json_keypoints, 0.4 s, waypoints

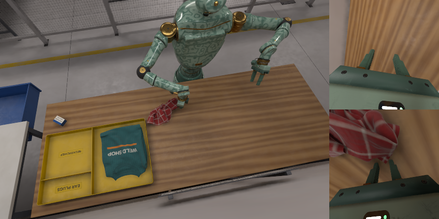R 464 -212 21, 0 1 -100, -88 47 1, 29. L 473 285 202, 53 -21 -82, -84 -6 -54, 53. Base. Camera 991 -414 1137, -42 6 -91, 18 98 -3
{"right": {"points": [464.1, -213.9, 141.2, 485.6, -224.0, 21.1, 442.4, -200.8, 21.4]}, "left": {"points": [408.8, 310.7, 300.2, 441.9, 283.4, 182.2, 503.9, 287.6, 221.6]}, "base": [0.0, 0.0, 0.000]}

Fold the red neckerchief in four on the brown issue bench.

{"right": {"points": [455.6, -230.1, 137.8, 477.2, -240.4, 17.7, 434.0, -217.2, 17.9]}, "left": {"points": [409.0, 311.0, 300.2, 441.9, 283.7, 182.2, 503.9, 287.7, 221.5]}, "base": [-0.1, 0.0, 0.000]}
